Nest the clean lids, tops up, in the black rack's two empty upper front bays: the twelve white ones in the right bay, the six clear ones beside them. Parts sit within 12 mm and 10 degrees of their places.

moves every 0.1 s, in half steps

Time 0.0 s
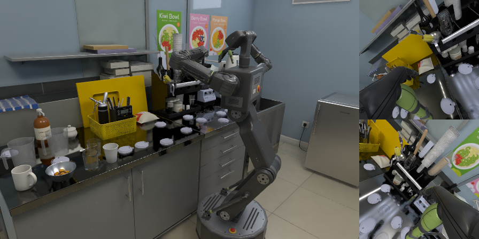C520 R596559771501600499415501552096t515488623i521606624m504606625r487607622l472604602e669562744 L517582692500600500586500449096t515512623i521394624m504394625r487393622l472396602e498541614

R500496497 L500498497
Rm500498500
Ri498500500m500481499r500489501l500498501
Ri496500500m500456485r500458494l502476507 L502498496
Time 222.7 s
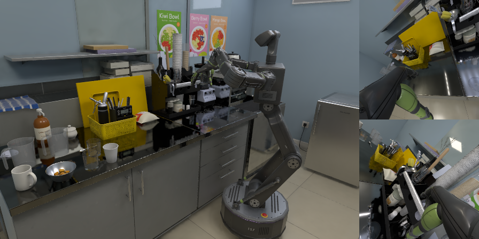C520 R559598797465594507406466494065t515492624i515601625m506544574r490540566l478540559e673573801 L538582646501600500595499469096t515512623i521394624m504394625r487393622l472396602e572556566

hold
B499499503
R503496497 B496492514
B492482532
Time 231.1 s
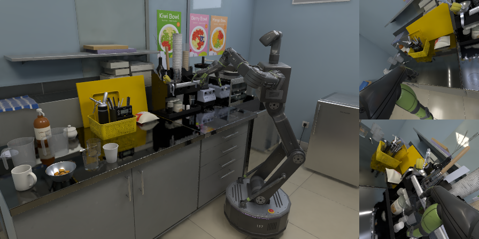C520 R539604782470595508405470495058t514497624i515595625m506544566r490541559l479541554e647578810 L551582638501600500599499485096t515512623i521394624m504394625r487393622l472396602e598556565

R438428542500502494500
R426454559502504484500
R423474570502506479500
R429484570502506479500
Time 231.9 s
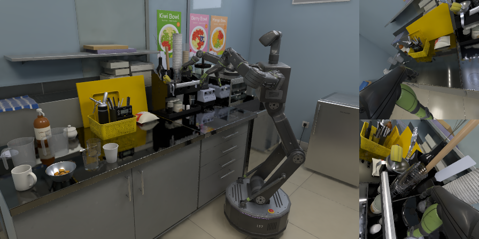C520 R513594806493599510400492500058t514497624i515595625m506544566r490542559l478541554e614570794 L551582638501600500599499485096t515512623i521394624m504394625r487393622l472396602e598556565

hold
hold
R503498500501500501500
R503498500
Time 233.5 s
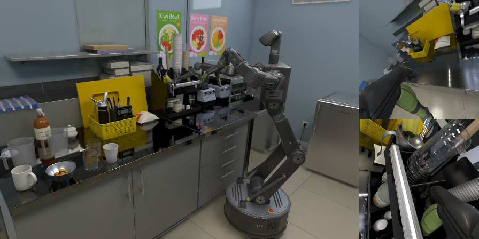C520 R512624807497599513400497502058t514497624i515595625m506544566r490542559l478541554e613581793 L551582638501600500599499485096t515512623i521394624m504394625r487393622l472396602e598556565

R501544499502500496500
R503524500t501508501i500493501
hold
hold
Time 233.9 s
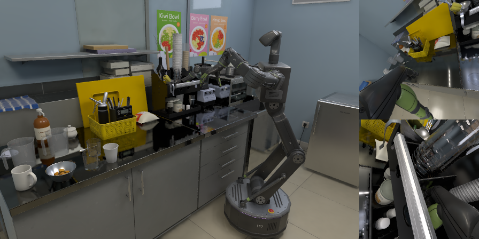C520 R512629807498599513400498501058t514497624i515595625m506544566r490542559l478541554e613583792 L551582638501600500599499485096t515512623i521394624m504394625r487393622l472396602e598556565

hold
R501496499
Rt500505501i500495501
Rt500501500i500499500
Rt500498500i500501500
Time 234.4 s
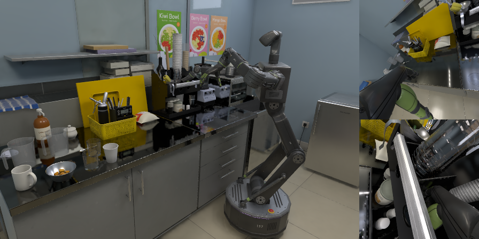C520 R512629807498599513400498501059t514496624i515596625m506544566r490542559l478541554e612583792 L551582638501600500599499485096t515512623i521394624m504394625r487393622l472396602e598556565

Rt500496500i500503500
Rt500495500i500506500m500500501r500500501l500500501
Rm500500504r500499503l500499502
Rt500499500i500502500m500500506r500499505l500499504
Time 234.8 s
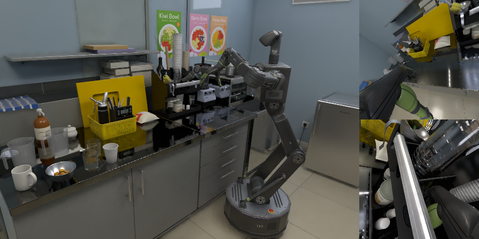C520 R512629807498599513400498501067t514491624i515602625m506544568r490541560l478540555e612583792 L551582638501600500599499485096t515512623i521394624m504394625r487393622l472396602e598556565

Rt501501500m500500505r500499505l501499504
Rm500500503r500499503l501499503
R504496499m500500502r500500502l501500502
hold
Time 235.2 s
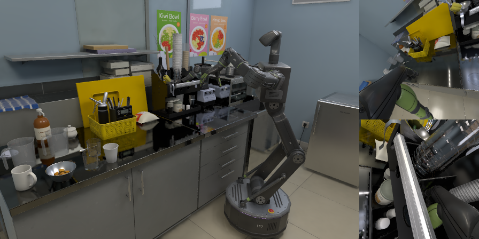C520 R512628807498599513400498501065t515492624i515602625m506543573r490540565l479539559e613583792 L551582638501600500599499485096t515512623i521394624m504394625r487393622l472396602e598556565

R501496499r500500501l500500501
R501490499
R503476497
R504456499
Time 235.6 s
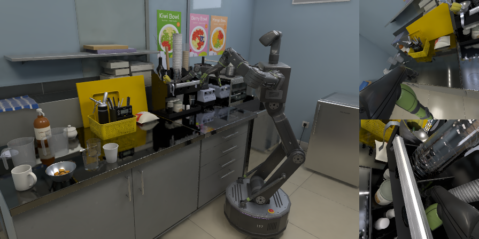C520 R512626807498599513400498501066t515492624i515602625m506543574r490540566l478539560e613582792 L551582638501600500599499485096t515512623i521394624m504394625r487393622l472396602e598556565

R504428499
R503404497
R503394497e486444494
R509396492500500503500
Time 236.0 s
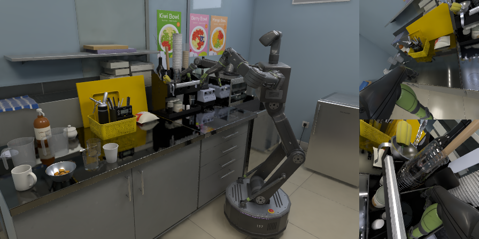C520 R512608807498599513400498501066t515492624i515602625m506543574r490540566l478539560e611574792 L551582638501600500599499485096t515512623i521394624m504394625r487393622l472396602e598556565

R526412475500498508500
R546436459498496513500
R562470447497496517500
R570498437497494520500
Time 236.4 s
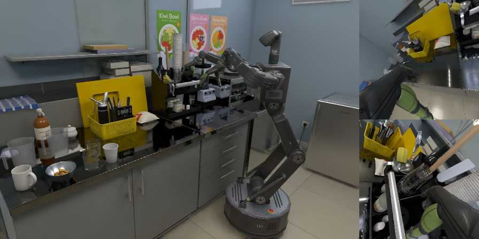C520 R520594799489599513401489499066t515492624i515602625m506543574r490540566l478539560e622572800 L551582638501600500599499485096t515512623i521394624m504394625r487393622l472396602e598556565

R574512430497492523500
R579518426495492524500 L501498499
R578532429495494521500
R575546434495496515500
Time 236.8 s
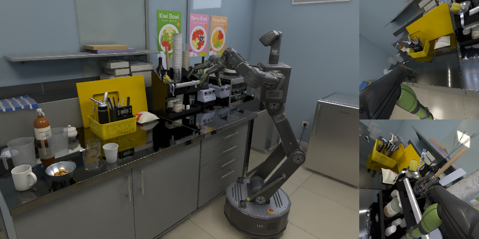C520 R536598785471595510404472495066t515492624i515602625m506543574r490540566l478539560e642577809 L551582638501600500599499485096t515512623i521394624m504394625r487393622l472396602e598556565

R569562445497500503500
R563574457497504491500
R556584466499506484500
R550588475500508483500e513508502
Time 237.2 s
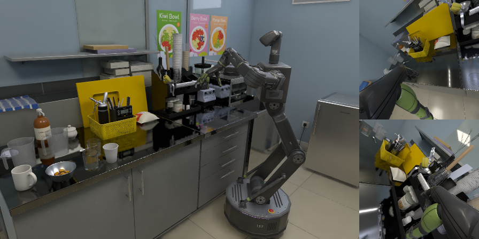C520 R549614775474596509403474498066t515492624i515602625m506543574r490540566l478539560e651580811 L551582638501600500599499485096t515512623i521394624m504394625r487393622l472396602e598556565

R549590479500508483500
R549590479500506486500
R550590477500506486500
R550590477499508484500
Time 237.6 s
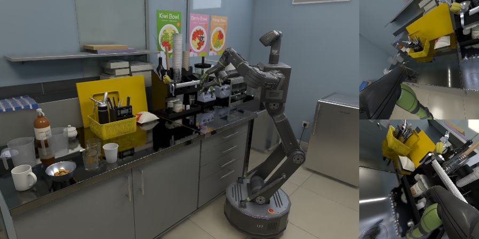C520 R560634770486598510401485503066t515492624i515602625m506543574r490540566l478539560e653583811 L551582638501600500599499485096t515512623i521394624m504394625r487393622l472396602e598556565

R550588477499508484500
R549590479502506484500
R543590481502506487500
R537588484500506489500
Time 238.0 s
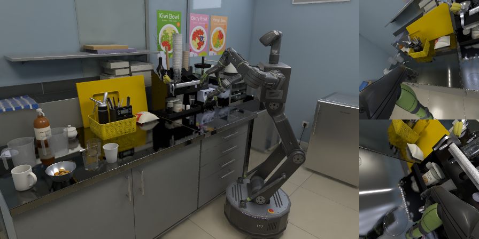C520 R571654766497599511400496508066t515492624i515602625m506543574r490540566l478539560e653590809 L551582638501600500599499485096t515512623i521394624m504394625r487393622l472396602e598556565

R524568491500504492500
R510544496e492514494
R503520497
R501506499
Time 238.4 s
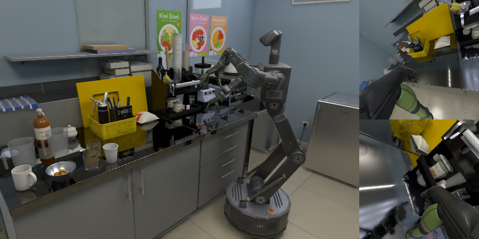C520 R574665765501599511401500510066t515492624i515602625m506543574r490540566l478539560e652594808 L551582638501600500599499485096t515512623i521394624m504394625r487393622l472396602e598556565

hold
hold
R503510500t500496499i500503499
R501524501i500504499
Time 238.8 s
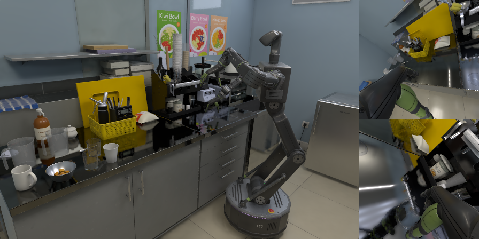C520 R574666765501599511401500510067t515491624i515603625m506543574r490540566l478539560e652594808 L551582638501600500599499485096t515512623i521394624m504394625r487393622l472396602e598556565

R503536500t500496499
R503538500
R501534499
R501526499
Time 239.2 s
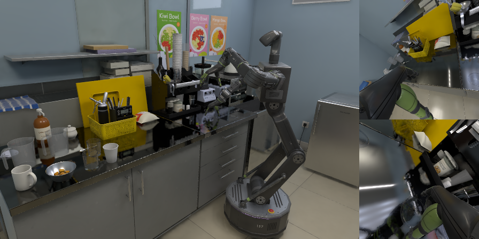C520 R574675765501599511401500510072t515487623i515606624m506543574r490540566l478539560e651598806 L551582638501600500599499485096t515512623i521394624m504394625r487393622l472396602e598556565

R501512499
R503502500
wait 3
Rt500501500
Rt500505502i500495502
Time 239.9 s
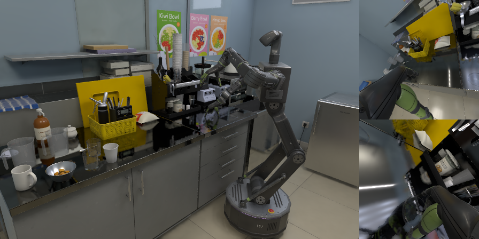C520 R574676765501599511401500510072t515488623i515606624m506543574r490540566l478539560e651599806 L551582638501600500599499485096t515512623i521394624m504394625r487393622l472396602e598556565

Rt500515502i500485502
R500496500t500510503i500490503m500500499r500500499l501500499
R500496500t500509502i500493502m500500497r500500497l501500497
Ri500495501
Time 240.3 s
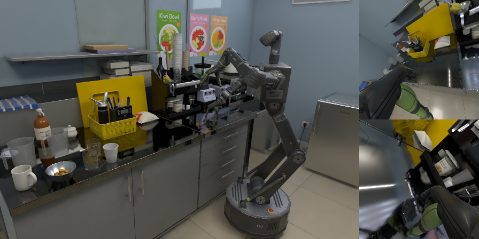C520 R574676765501599511401500510061t515495625i515598626m506544572r490540564l479539558e651598806 L551582638501600500599499485096t515512623i521394624m504394625r487393622l472396602e598556565

Rm500500497r500500497l500500497
Rm500500497r500500497l500500498
hold
R503490500t500506501m500500497r500501498l500501498
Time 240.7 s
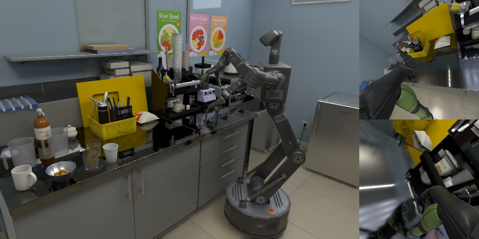C520 R574676765501599511401500510060t515495625i514597626m506544569r490540561l479539555e651598806 L551582638501600500599499485096t515512623i521394624m504394625r487393622l472396602e598556565

R503476500
R497450500
R493422501i501494501r500501499
R487404507500498503500
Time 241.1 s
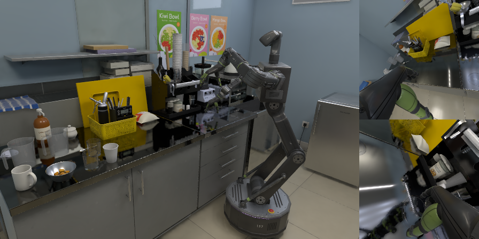C520 R573663765501599511400500510060t515496625i515597626m506544567r490541560l478540554e652594808 L551582638501600500599499485096t515512623i521394624m504394625r487393622l472396602e598556565

R479396509500496508500
R468396513498494513500e507456513
R461400517500492514500e504458510
R456402520500492514500
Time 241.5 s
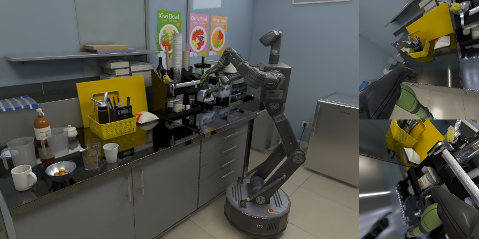C520 R565642769491599511401491505060t515495625i515597626m506544567r490541559l478540554e653585811 L551582638501600500599499485096t515512623i521394624m504394625r487393622l472396602e598556565

R453404520498492516500
R453404523500492517500
R454404521500492517500
R453404520498492516500
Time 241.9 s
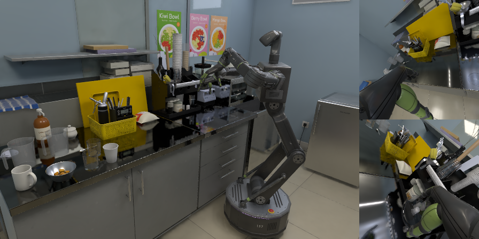C520 R554621774479597509402479499060t515495625i515597626m506544567r490541559l478540554e653580811 L551582638501600500599499485096t515512623i521394624m504394625r487393622l472396602e598556565

R451404521498492516500
R448410527500492517500
R445416535500494517500
R436430546501498507500
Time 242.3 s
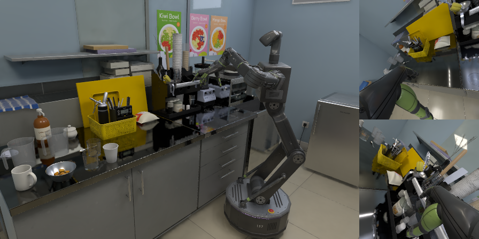C520 R541603780468595507405468495060t515495625i515597626m506544567r490541559l478540554e649578811 L551582638501600500599499485096t515512623i521394624m504394625r487393622l472396602e598556565

R428444557502502493500e428486482
R423460567502504482500
R422474571502506479500
R427484569503506480500
